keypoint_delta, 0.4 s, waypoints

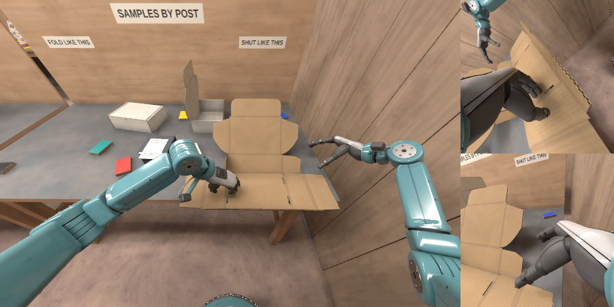R 326 412 409, -76 64 6, 6 -2 100, 96, tips 18 -10 124, 21 103 125, 4 105 125. L -27 470 289, -12 97 20, -99 -11 -10, 38, tips 15 -21 125, 22 -74 126, 4 -73 125. Base. Head 0 45. Camera 1273, 0 71 71, 100 0 0

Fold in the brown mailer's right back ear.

R499539551504502508500502488t497508502i500495501m500495500 L536500503496499497504501499t500501500i499501499m500500500 B500500500
